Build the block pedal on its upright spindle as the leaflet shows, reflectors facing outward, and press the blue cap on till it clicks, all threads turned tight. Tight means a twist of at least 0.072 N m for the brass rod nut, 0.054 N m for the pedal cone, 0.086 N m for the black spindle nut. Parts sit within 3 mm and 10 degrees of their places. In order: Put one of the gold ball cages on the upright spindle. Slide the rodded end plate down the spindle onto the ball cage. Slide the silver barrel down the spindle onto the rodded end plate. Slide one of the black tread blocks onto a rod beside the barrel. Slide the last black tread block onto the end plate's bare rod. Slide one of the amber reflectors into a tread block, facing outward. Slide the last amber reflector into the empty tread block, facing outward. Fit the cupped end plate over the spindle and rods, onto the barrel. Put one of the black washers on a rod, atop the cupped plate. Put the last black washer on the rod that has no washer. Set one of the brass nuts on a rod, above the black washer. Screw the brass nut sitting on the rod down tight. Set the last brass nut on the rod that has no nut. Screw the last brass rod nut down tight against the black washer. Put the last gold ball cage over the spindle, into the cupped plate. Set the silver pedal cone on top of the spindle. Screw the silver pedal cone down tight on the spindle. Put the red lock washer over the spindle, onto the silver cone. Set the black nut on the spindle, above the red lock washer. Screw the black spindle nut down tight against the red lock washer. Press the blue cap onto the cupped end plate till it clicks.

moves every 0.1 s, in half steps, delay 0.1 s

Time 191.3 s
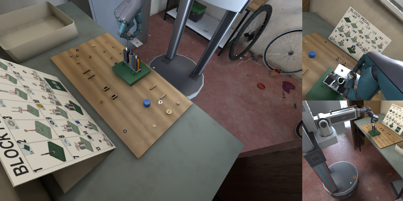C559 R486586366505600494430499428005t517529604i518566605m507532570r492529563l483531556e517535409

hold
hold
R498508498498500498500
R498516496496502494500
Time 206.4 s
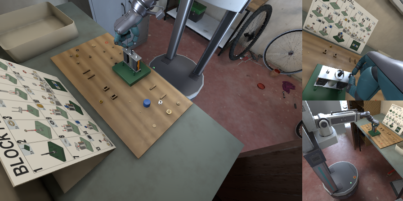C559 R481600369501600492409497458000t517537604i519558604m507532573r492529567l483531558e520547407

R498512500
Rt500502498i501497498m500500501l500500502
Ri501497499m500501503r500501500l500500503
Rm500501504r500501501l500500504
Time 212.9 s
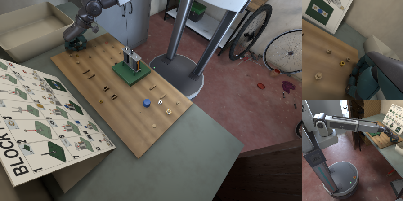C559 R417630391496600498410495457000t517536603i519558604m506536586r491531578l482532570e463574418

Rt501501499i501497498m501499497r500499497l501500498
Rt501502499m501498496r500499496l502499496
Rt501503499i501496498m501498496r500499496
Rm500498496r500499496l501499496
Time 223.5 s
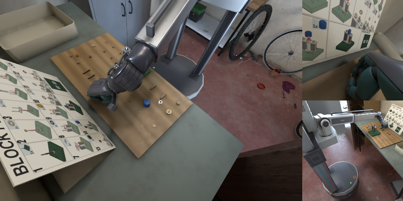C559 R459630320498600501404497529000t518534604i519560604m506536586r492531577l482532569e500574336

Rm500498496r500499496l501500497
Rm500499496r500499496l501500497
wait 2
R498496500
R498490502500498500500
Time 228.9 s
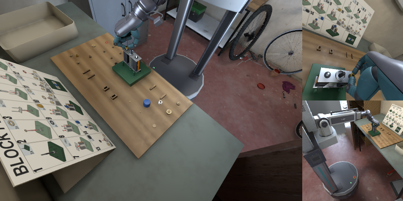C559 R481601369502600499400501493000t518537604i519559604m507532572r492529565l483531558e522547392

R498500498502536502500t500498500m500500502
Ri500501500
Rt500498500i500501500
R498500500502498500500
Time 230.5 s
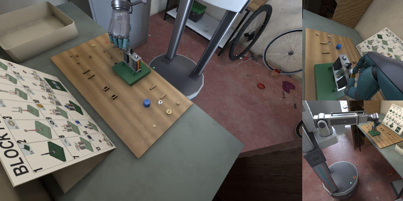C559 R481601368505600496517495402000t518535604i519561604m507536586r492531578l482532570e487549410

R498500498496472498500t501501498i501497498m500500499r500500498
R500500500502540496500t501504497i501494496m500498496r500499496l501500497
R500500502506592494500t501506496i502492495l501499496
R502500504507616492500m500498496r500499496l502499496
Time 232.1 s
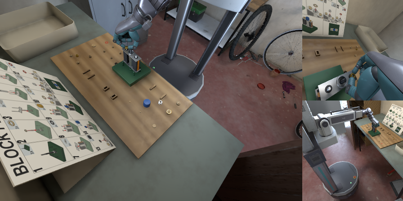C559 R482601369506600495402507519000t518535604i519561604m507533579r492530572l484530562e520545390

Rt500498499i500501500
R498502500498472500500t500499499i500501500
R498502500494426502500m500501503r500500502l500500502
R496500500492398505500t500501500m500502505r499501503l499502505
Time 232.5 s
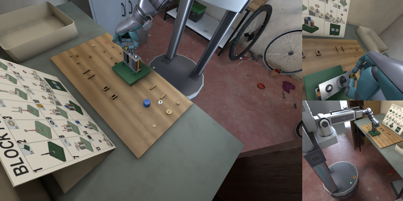C559 R482601368506600495401507511000t518532604i519562604m507533579r492530572l484530562e520546392

R496498500491394507500i499500500m499502506l499502505
R494498500491396507500r499501503l499502504
R494498500492400505500
R494500500490398505500m500501501l500501502
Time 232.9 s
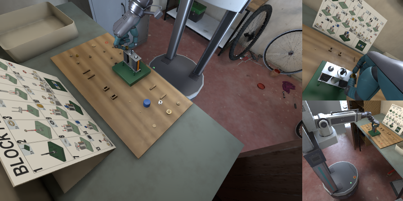C559 R481601368507600496425502434001t518533604i518562604m506535585r491531576l483531567e511547410

R494500498490394505500l500501502
R494500498490386505500t500502500i500499500m500501502r500501501l500501503
R496498496490384505500t500505500i501496500
R496498494490388505500
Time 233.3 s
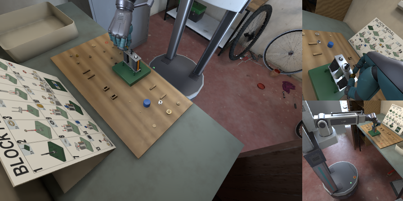C559 R481601368506600495494495400000t518534604i518562604m506536586r491531578l482532569e492549413

R496498496494422504500t500501500i500499500
Rt500502498i500498498m500500499r500499498
R500500500502532496500t501505496i501495496m500498496r500499496l501499497
R500502502507588492500t501504497i501495497l501499496
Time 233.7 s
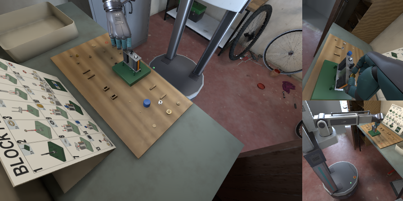C559 R480601367506600494535492407000t518536604i519560604m506536586r491532578l482532570e486549410

R502500504507614490500t500503498i500497498m500498496r500499496
R502498504507618492500i500497498m501498496r500499496l501499496
R502498502506612494500t500505498i500496498m501498496r500499496l501500496
R502498500506606496500i501495498m500499496r500499496l501500496
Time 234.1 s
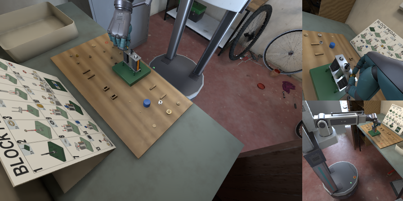C559 R481601369508600495458499409000t518536603i519560603m507533581r491530574l483531564e506548413

R500498500506602496500t501506497i501494497m500499496r500499496l501500496
R500498498506600496500m500499496r500499496l501500496
R502498498506604496500t501505498i501495498m500499498r500500498l500500498
R502498498508610497500t500501500i500499500m500500501r500500501l500500502
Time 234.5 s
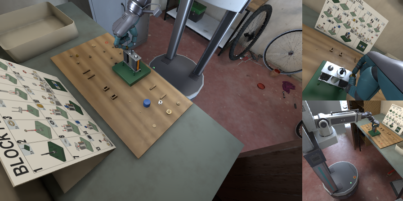C559 R481601369508599494408505462000t518536603i519559603m507532576r492529569l484531559e518546403

R500498498508602497500t500499500i500501500m500501503r500501503
R498498498506562498500i500501500
R498500498t500499500i500501500
Rt500498500i500501500
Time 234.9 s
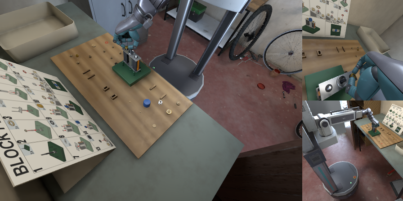C559 R482601369507600493402508519000t518535604i519561604m507533579r492530572l483531561e520545391

Rt500497501i500502500
R498500500500486500500t500498500i500501500
R498502500498444502500t500500499
R496502500496406506500m500500501l500500501
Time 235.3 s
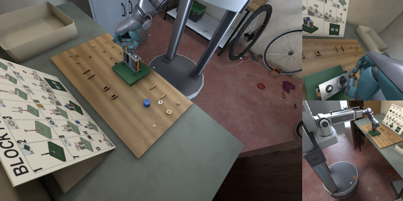C559 R482601368507600494401508510000t518533604i519562604m507533579r492530572l483531562e520546394

R496500500493392508500m500502504r500500503l499501505
R496498500491396507500
R494498500492398505500l500500504
R494498500492400505500m499501502l500500502
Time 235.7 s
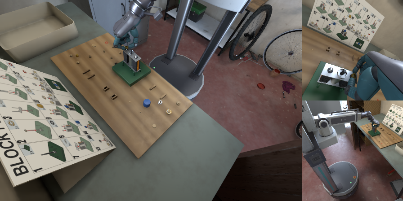C559 R482601368507600496421503439000t518534603i519562604m507534582r492530575l482532566e513547409

R494500498490396505500l500500502
R494500498490388505500t500500501i500500501m499502504r500501503l499501504
R494500496490386505500t500503501i500497500
R496500494492384503500t500505501i500496500l500501503
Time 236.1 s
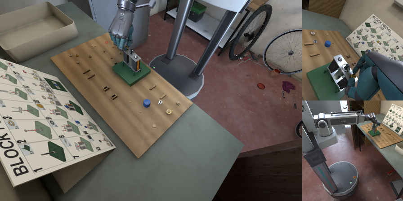C559 R481601368506600496486496401000t518534604i519562604m506536585r492531577l482532568e494548413

R498498496494408502500i500495499
R498498498494444500500t500501499i500499499r500500499
R498500500500506498500t500503497i501496497m500499497r500499497l501500498
R498500500504570494500t500506495i501493495m501498496r500499496l501499496
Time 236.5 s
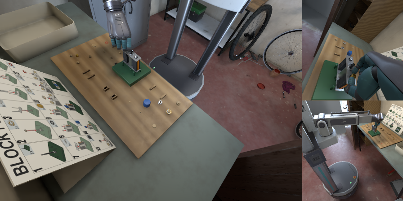C559 R481601367506600494539492408000t518536605i519560604m506536587r492531578l482532570e484549409

R500500502507608492500t500507496m501498496r500499496
R500500504507618492500t501508496i502493496m500498496r500499496l501499496
R500498504506614494500i501493497m500498496r500499496l502500496
R500496504506608496500m500498496r500499496
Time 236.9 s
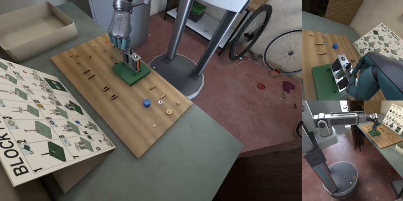C559 R481601368508600495465498406000t518538603i519559603m507534582r492530574l483531565e504548413

R500496502506602496500m500499496r500499496l501500496
R500498502506600496500m500499496r500499496l500499496
R500498502506600496500t500506496i501494497
R500498500508606495500t500503499i501498499m500499500r500501500l500500501
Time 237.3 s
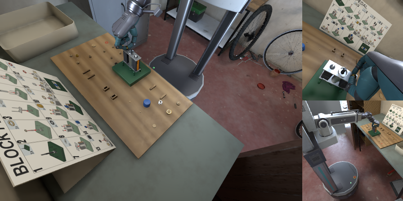C559 R482601368507600495410504456000t519537604i519558603m507532577r492529570l484531560e518546404

R500498500508610495500t499500500i500501500m500500502r500501502
R500498500506580498500t500499500
R500498502502536500500t500499500i499501500m500501502l500501502
R500500502t500499499
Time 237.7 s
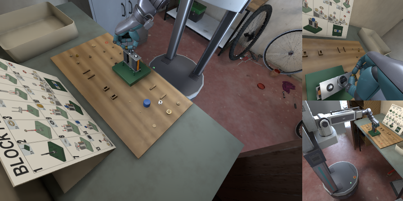C559 R482601368506600494402507518000t518537604i519560604m507532578r492530571l483531561e520546390

Rt500497501i499502500
Rt500496500i500503500
hold
R498502500500482500500t500500499i500501500
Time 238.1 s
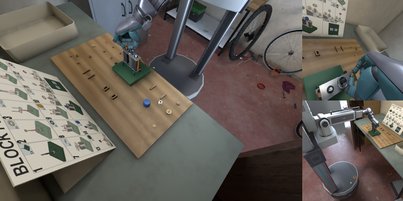C559 R482601369506600494402507519000t519533604i518563604m507533579r492530572l483532562e520546390

R496502500498438502500i500499500m500500501r500500501l500500501
R496500500494402504500m500501502r500500502l500500502
R496498500492392505500t499500500m500501503r500501503
R494498500492398505500m500501503r500501503l499500502
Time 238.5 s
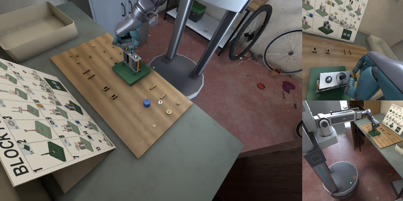C559 R482601369508600496405506470000t519534604i518563604m507533580r492530573l483532563e518546404

R494498500490398505500m500501503l499500502
R494500498490400505500m500501503l500500504
R494500498490396505500
R494500496490388505500m499502504r499501503l500501505
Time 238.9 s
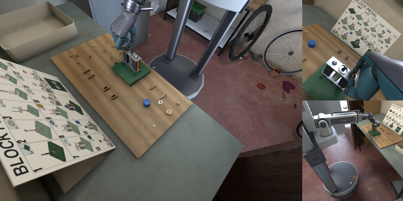C559 R481601368507600496450500414000t518533604i518562604m507534584r492531575l482531567e504548413

R496498494490384505500t500504500i501496500
R496498494490384505500t500505500
R496498496492410501500i501496499
R496500498496450500500t500500499i500499499r500500499
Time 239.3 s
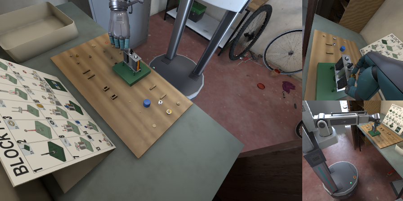C559 R481601368506600495528493404000t518536604i519560605m506536587r491532579l482532570e485549409

R500500500500514496500t500502498i500496497m500499498r500499497l501500499
R500500500504574494500t500505496i501493496m501498496r500499496l501499496
R500500502509608493500r500499496l502499496
R500498504509618493500t500506497m501498496r500499496l502499496
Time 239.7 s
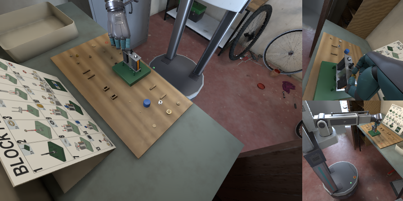C559 R481601368507600495506495400000t518536603i519558603m506535585r491531576l482532568e494549413

R500498504506614494500m500498496r500499496l501499496
R500498504506606496500t501508496i501493496m500498496r500499496l501499496
R500498502506602496500m500499496r500499496l501499496
R500498502506604496500m500499496r500499496l501500496
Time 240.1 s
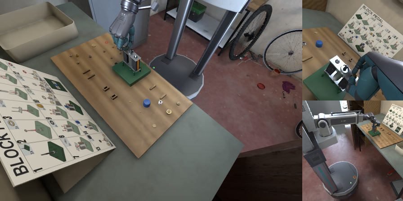C559 R481601368508600495432502427000t518538604i520558603m507532580r491530572l483530562e513547410

R500498500506604496500t500505497i500494497l500500498
R500498500508610495500t500502499i500498499m500500501r500500501l500500501
R500496500508610495500t500499500i500501500m500500503
R500496502506572498500l500500502
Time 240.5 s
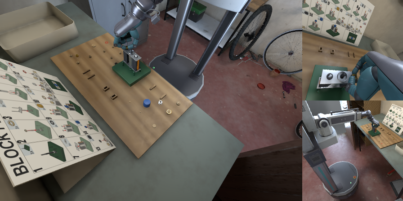C559 R482601368508600494400508497000t519537604i519558604m507532578r491529571l484530560e520546393

Rt500499500i500501500
Rt500498501l500500501
Rt500496500i500502500
Rt500496501i500503500
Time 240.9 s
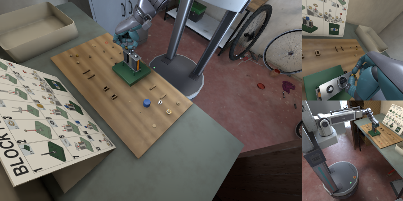C559 R482601369507600494402507518000t519536604i519561604m507532580r491529572l483530562e520545390

Rt500498499
R498502500498474500500t499501499i500501500
R496502500494430504500i500499500
R496502502492400505500t500501500m500501501r500501501l500501501
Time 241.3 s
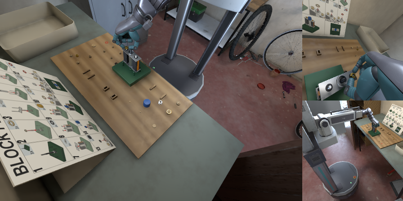C559 R482601369507600495400508504000t518533604i519563604m507532580r491529572l483530562e520546396

R496500502491394507500m500502503r500501503l499501504
R494498502491398507500m500502503
R494498500491402507500
R494500500492400505500t499500500l500500502
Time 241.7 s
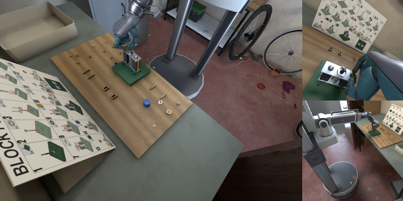C559 R481601369507600496424503435000t519534604i519562604m507534583r491530575l482531565e512547411

R494500498490394505500
R494500496490386505500t499501500i499499500m499502504r500501503l500502505
R496498494490382505500t500505500i500496500
R496498496490388505500t500505500
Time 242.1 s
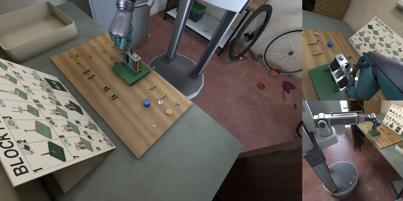C559 R481601368506600496493496400000t518534604i519562604m506535585r491531577l482531568e493549413

R496498498492420503500i500496499m500501501
R496500498496460500500t500500498i500498498r500500499
R498500500502526496500t500503497i501495497m500499497r500499496l501499498
R498500502506584494500t500505496i501494496m500498496l501499496
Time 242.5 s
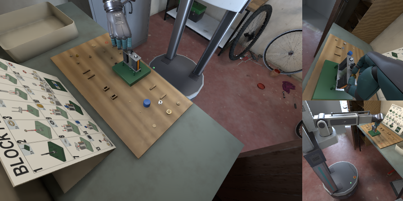C559 R481601368506600494537492407000t518536604i519560604m506536587r491532578l482532570e485550410

R500500504507612492500t500504498i501495497m500498496r500499496
R500498504507618492500t501504498i501494497m501498496r500499496l502499496
R500498504506614494500t501505497i501493497m501498496r500499496l502500496
R500498502506606496500m500499496r500499496
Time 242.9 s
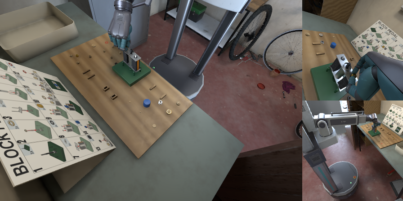C559 R481601369508600495459499409000t518537603i519560604m507534582r492530574l483531565e506548413

R502498500506600496500t500508496i501492496m500499496r500499496l501499496
R502498500506600496500m500499496r500499496l500499496
R502498500506602496500t500505497i501495497r500500498l501500498
R500498500508610495500t501501499i500498499m500500501r500500501l500501501
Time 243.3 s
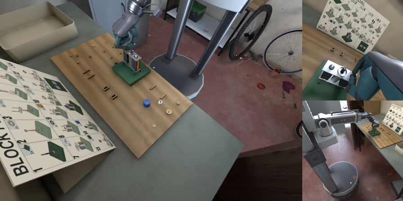C559 R482601369508599494408505460000t517537603i519559604m507532577r492529570l484530560e518546403

R500498500508606497500t501499500i500501500m500501503r500501502
R500498498506568498500t501499500l500500502
R500498500504524500500t500498499i500501500l500500502
R500500500502504500500
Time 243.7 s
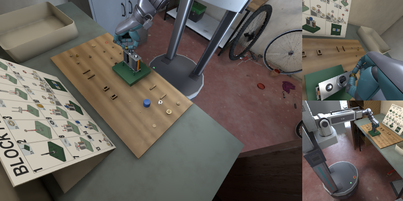C559 R482601369507600494402508518000t518536604i519561604m507533579r492530572l484531561e520546391

R498500500t500496501i499502500
Rt500497500
Rt500498500
hold
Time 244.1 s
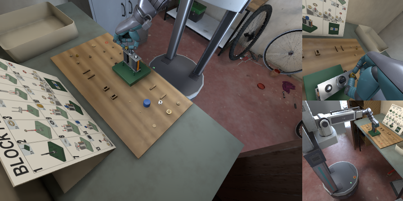C559 R482601369507600494402508519001t518532604i518563604m507533579r492530572l484531562e520546391

Rm500501502r500500502l500500502
R498500500498474502500t500501500i500499500m499503507r499501506l499501508
R496502500496430504500t500503499i501497499m499502505r500501503l499501507
R496500500494400506500t500501500i500499500m499502505r500501503l499501506
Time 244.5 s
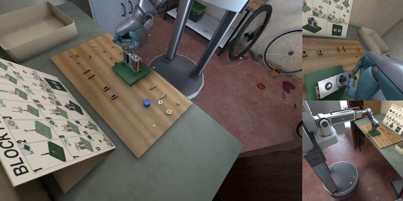C559 R482601369507600495400507495001t518533603i518562604m506535584r491531577l483531568e520546396

R494498500493396508500t500500501
R494498500491396507500i499501501m500501502
R494500500491400507500
R494500500492398505500l500501501
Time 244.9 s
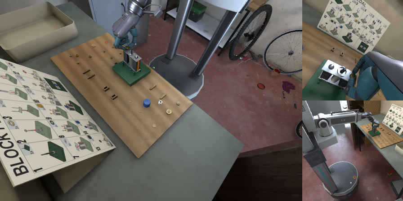C559 R481601369507600496430501428001t518533604i518563605m506536586r492531578l482532570e512547411

R494500498492394505500
R494500498490388505500t499501500i500498499
R496500496490384505500t500505500i501495499
R496498496492386505500
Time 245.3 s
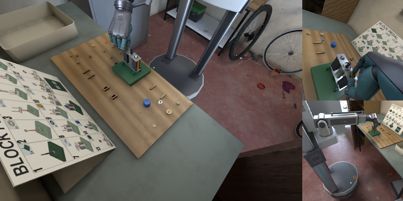C559 R481601368505600495503495400000t517534604i518561605m506536586r492531578l482532570e493549413

R498498496494418502500t500502500i500499500
R498498498496460500500t500501498i500498498m500500499r500500499
R500500500500526496500t500504496i501495496m500498496r500499496l501499497
R498500502507584492500t501506496i502492495
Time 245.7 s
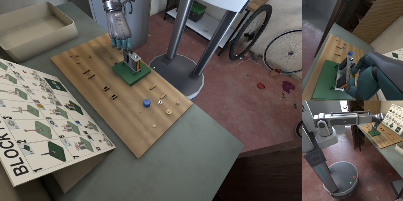C559 R480601368506600494530493405000t517536603i519560604m506536585r492531577l482532570e485549410

R500500504509614493500m500498496r500499496l502499496
R502500504506620494500t501508497i501493497m500498496r500499496l502500496
R502498502504612494500i501493497m500498496r500499496l502500496
R502498500504606496500t501508496m500499496r500499496l501499496
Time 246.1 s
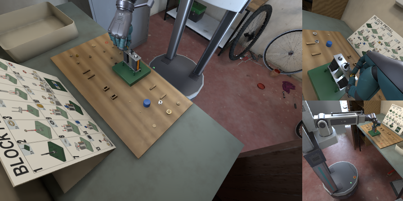C559 R481601369508600495451499413000t517536604i519559604m506533580r492530573l483531564e506548414

R502498500506602496500i501493496m501499496r500499496l501499496
R502498500506600496500m501499496r500499496l500499496
R502500498508602497500t501506497i501495497m500499498r500500498l500500498
R502500498508610495500t500501499i501498499m499500501r500500501l500500501
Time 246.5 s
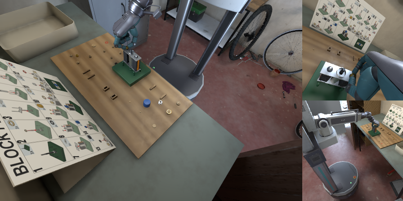C559 R481601369508600494405506469000t518537604i519559604m507532576r492529569l483530560e518546403

R502498498508606497500t500499500i501500500m499501503r500501503
R500498498506568498500t500499500i500501500l500500503
Rt500498500i500501500
R498500500502504500500
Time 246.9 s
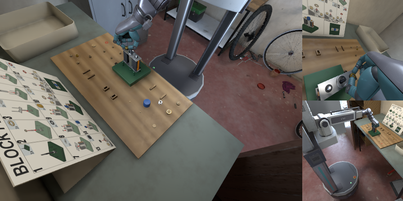C559 R482601369507600494402508519000t517535604i519561604m506533579r492530572l483530562e520546391

Rt500496501i499503501
Rt500497500
R498500500500490500500t500499500i500501501
R496502500496448502500t500501499
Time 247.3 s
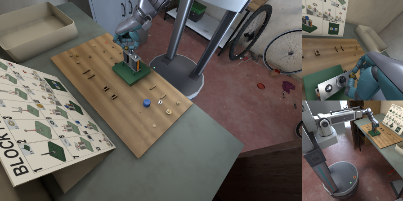C559 R482601369506600494402507516001t518532604i519563605m506533579r492530572l483530562e520546391

R496502500494408506500i500499500m500501503r500500502l500501503
R496498502493394508500m500502505r499501503l499501504
R496498500491396507500m500502505l499501505
R494500500492398505500r499501502l500501503
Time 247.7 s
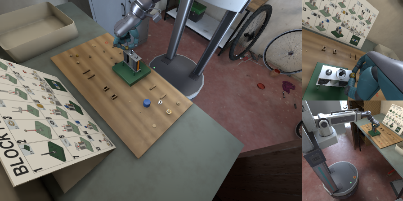C559 R481601369507600495414504449000t518533604i519562605m506534583r492531575l482531566e516547407

R494500500492398505500r500500501l500501502
R494500498492396505500
R494500496490390505500
R496500496490384505500t500503500i500496499m500502503r500500502l500501503
